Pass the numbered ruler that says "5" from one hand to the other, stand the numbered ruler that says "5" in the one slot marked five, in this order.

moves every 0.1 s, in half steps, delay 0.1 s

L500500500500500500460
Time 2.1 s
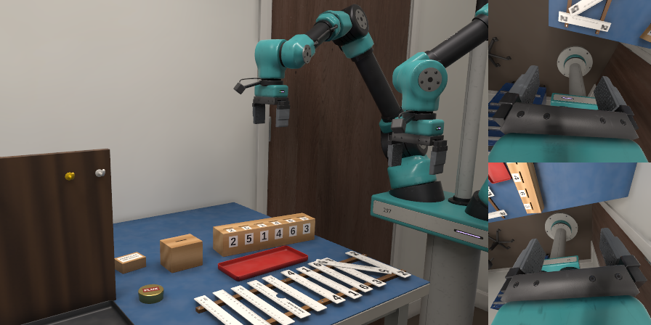C511 R517536577500600499440501580094 L596552500499600500440500580094

L498504499500502500460
L496508499500504500460
L486522496498514499460
L474542492498524499463
L463558490498532499500
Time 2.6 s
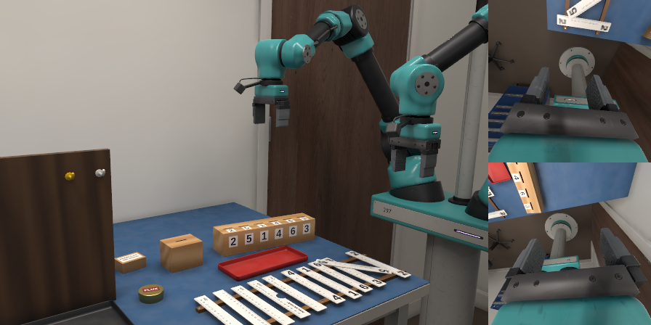C511 R517536577500600499440501580094 L592557499500600499448501585055

L461564491498536499500
L460568488498538499500
L460568488497538501500
L457568488496540499500
L457566488497538498500
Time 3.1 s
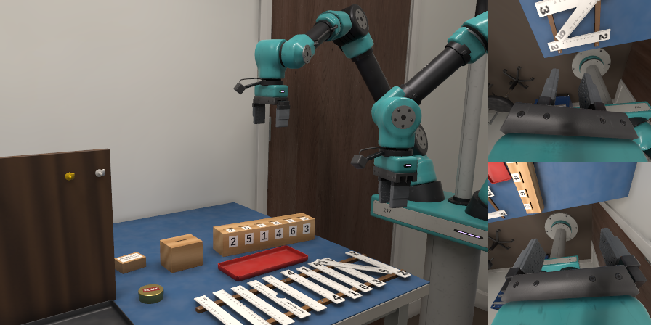C511 R517536577500600499440501580094 L581576496501600497481503598036

L457568488498538499500
L460566488497538501500
L460566488497538501500
L459566490497538501500
L465556491498532499500
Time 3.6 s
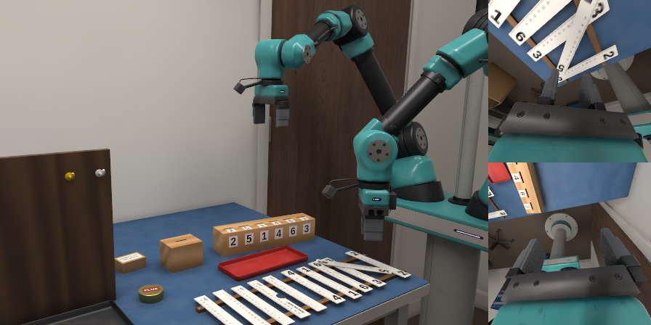C511 R517536577500600499440501580094 L570594493500600495518505598036

L476540493498522499500
L486522496497512501500
hold
hold
hold
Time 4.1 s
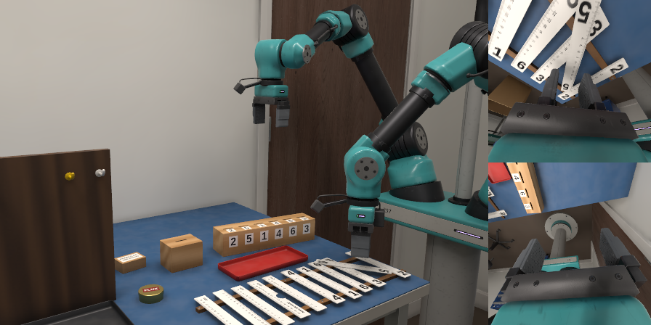C511 R517536577500600499440501580094 L566600492500600493528507596036

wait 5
L499508502502502501496
L498516503503502502500
L501530503503502502500
L501540503503502502500
L499536502
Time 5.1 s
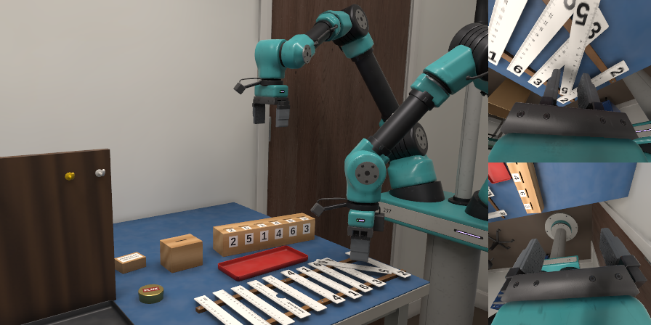C511 R517536577500600499440501580094 L566605492498600495530505595032

L499522502
L500510500
hold
L500504500
L500504500500500500485
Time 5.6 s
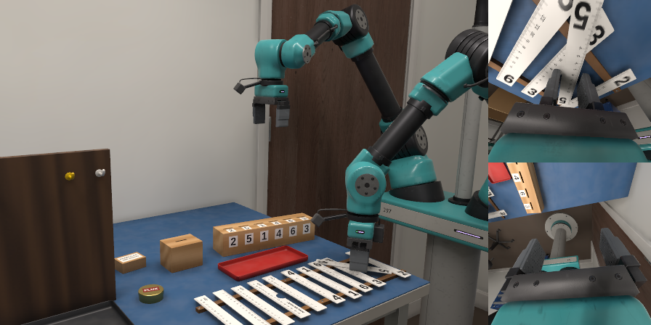C511 R517536577500600499440501580094 L566609492498600496530505595032

hold
hold
hold
hold
L500504500501500498492
hold
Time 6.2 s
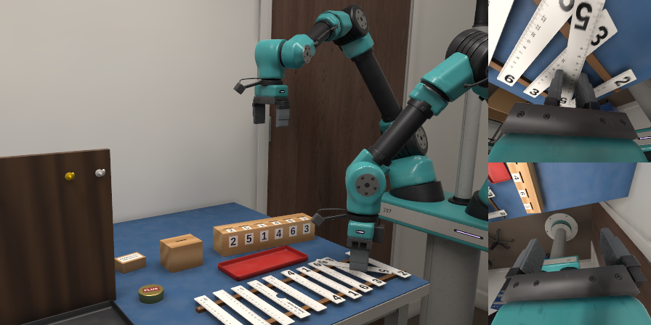C511 R517536577500600499440501580094 L566609492498600496530505595024

hold
R500502493498500499460 L502500501
R501504484496498495460 L500494500
R504510462489496491460 L497480501502502501500
R505516441486494486460 L491466503503504507500
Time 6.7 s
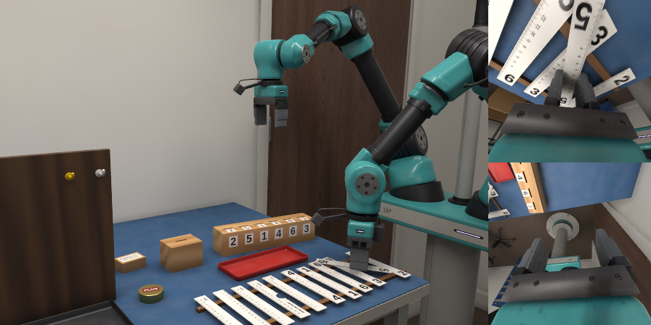C511 R518537573504600495439506579072 L566607492498600496531504595024

R508520426482492481468 L480458508507508514500
R508520419478492478500 L468454512512512522500
R508520416478492478500 L462454513516514527500
R508520416478490478500 L458454516518514531500
R508520416478490478500 L458456516518516531500
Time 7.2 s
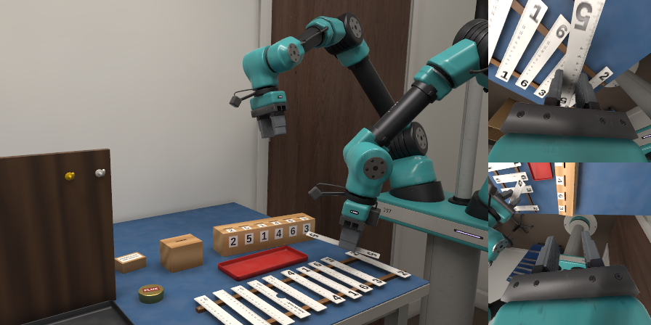C511 R520543551523595478436532570040 L557595496477597509540501592024

R508520416478492478500 L457454514518516531500
R508522416478492478500 L458454516518516531500
R507520418476492479500 L457454517518516531500
R507520418476492479500 L457454517518516531500
R508518419478490478500 L458454516518516531500
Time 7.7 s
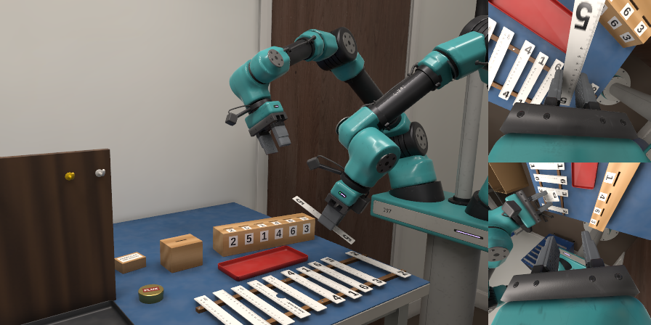C511 R522548529544582462440558555040 L546582500453584528553501585024

R507516428482492481500 L464458514517516528500
R504514443484494484500 L472466513514514522500
R503508463489496491500 L483478508510508514500
R502504482493498496500 L491490503504504508500
R501500496
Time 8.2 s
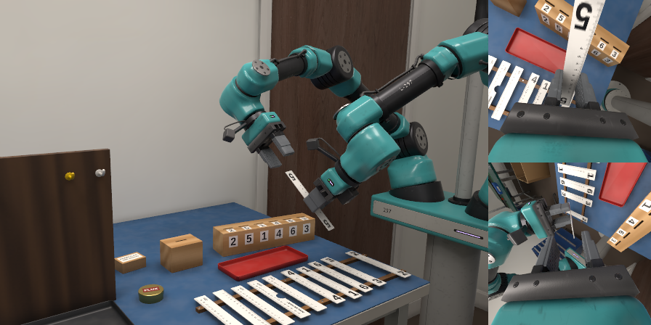C511 R523551515555571456444570544040 L539574503443571541561504579024

hold
hold
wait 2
R503504499
R508510496501500498500
R517524489
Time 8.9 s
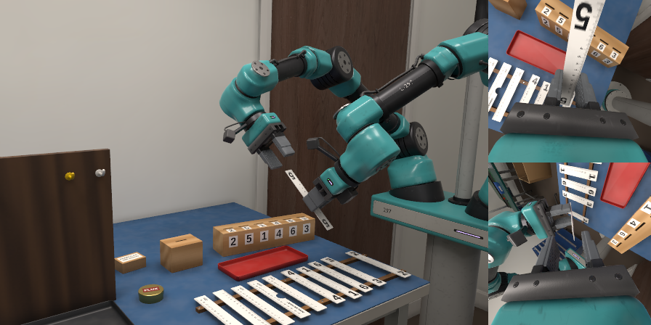C511 R524552515555571456445571544040 L539574503443571541561504579024

R524538482499502497474
R529544478
R528542480498500499500
R521528487498500499500
R509514494
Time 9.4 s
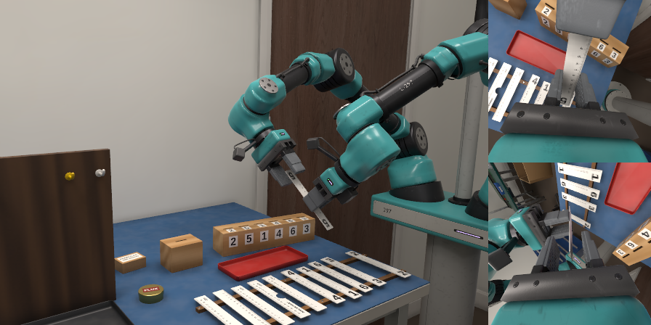C511 R530562510556569455447572544040 L539574503443571541561504579024

R504504498
R501502498
R500500500
R500500500500500500482
hold
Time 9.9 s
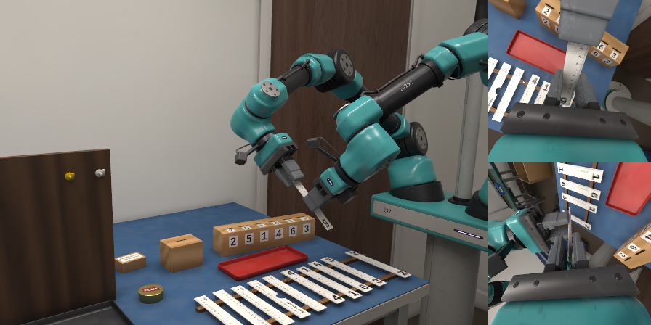C511 R531562510556569454447572544005 L539574503443571541561504579024

hold
R500500500
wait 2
L500500500500500500510
L500500500500500500509
hold
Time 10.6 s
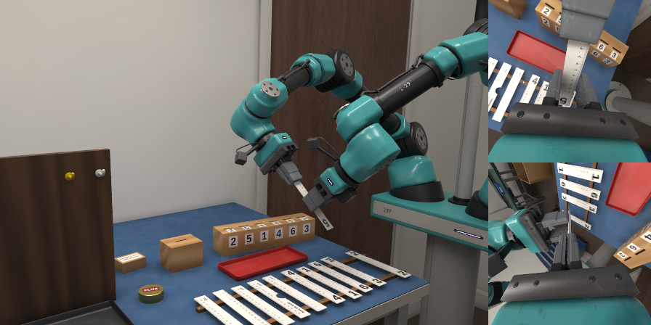C511 R531562510556569454447572544001 L539574503443571541561504579033

hold
L501500498500500500540
R497500501502500501500 L504496498500500500540
R489498505507504504500 L509488494500500500540
R477496509512508511500 L517480489500500500540
R465492513518510517500 L523472484500500500539
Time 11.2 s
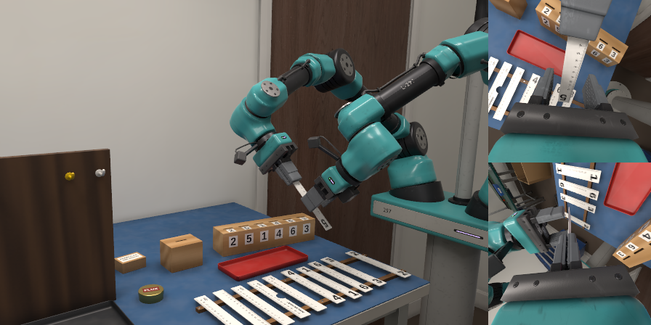C511 R529562511553572456446569548001 L541572502443571541561504579060

R457492517524512521500 L527466482
R451492520528514523500 L528466480
R451492520527516525500 L525470481
R451492520527516525500 L519478486
R451490520528516523500 L511486491
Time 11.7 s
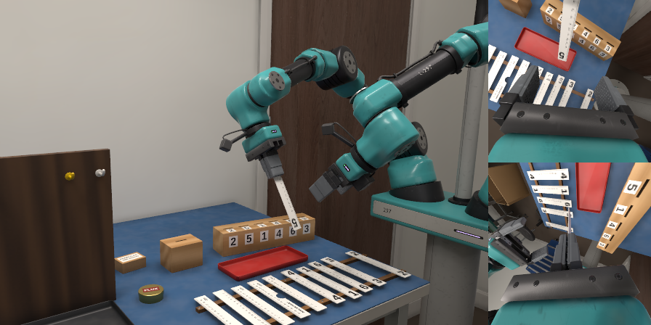C511 R517560516532589469442545568001 L547564497443571541561504579094

R450490522528516523500 L505494496
R451488523528514526500
R452488521527514525500
R453490519526514522500
R460492517523512520500
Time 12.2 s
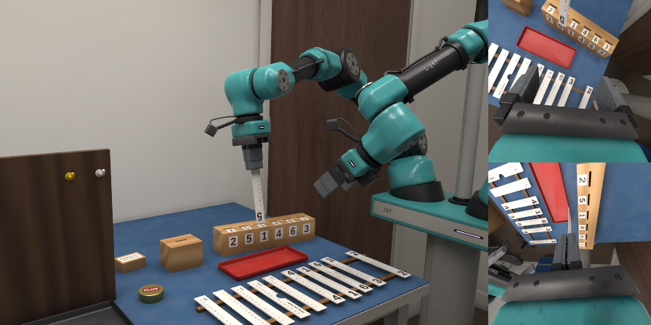C511 R504557522509599490447513583001 L548563496443571541561504579094

R473496511516508513500
R486496507509504508500
hold
hold
hold
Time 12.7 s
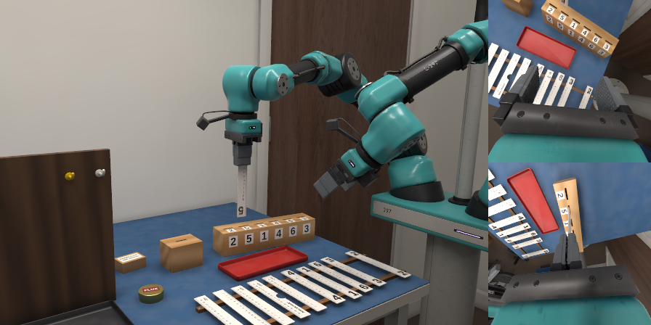C511 R498555524500600500451500587001 L548563496443571541561504579094

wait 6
R500502500
R502506501
R502508501
R503508499
R504510501
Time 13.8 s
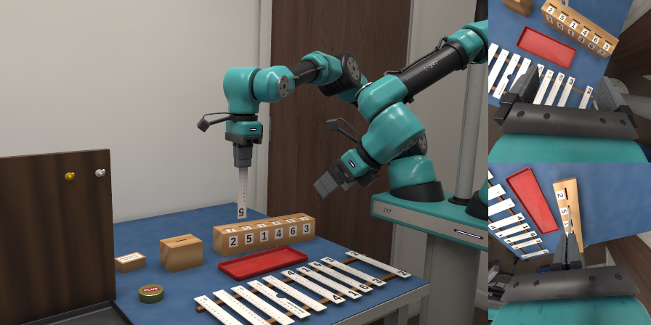C511 R499557524500600500450500587001 L548563496443571541561504579094

R504512501
R503510502
R502510501
R502510501
R503512499
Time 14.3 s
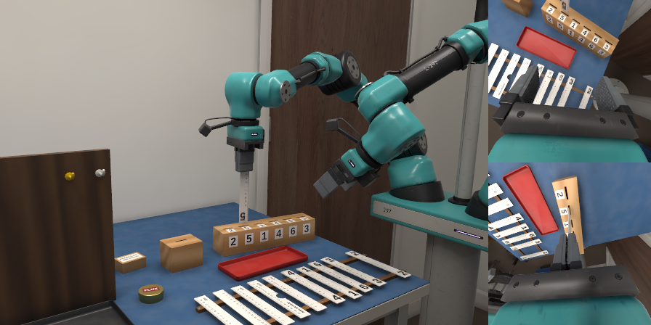C511 R500560524500600500450500587001 L548563496443571541561504579094

R502510501
R500510500
R500510500
R500508500
R500504500
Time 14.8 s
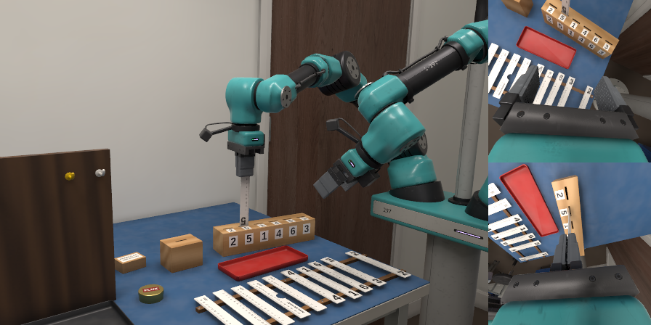C511 R500563524500600500450500587001 L548563496443571541561504579094

R500502500
hold
hold
R500508500
R500520500
R500538500
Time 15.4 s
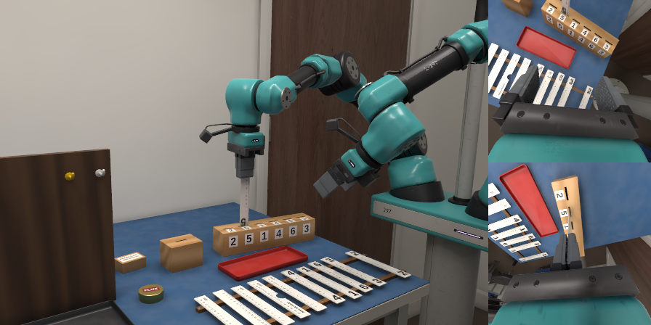C511 R500564524500600500450500587001 L548563496443571541561504579094

R500550500
R500544500
R500526500
R500512500
hold
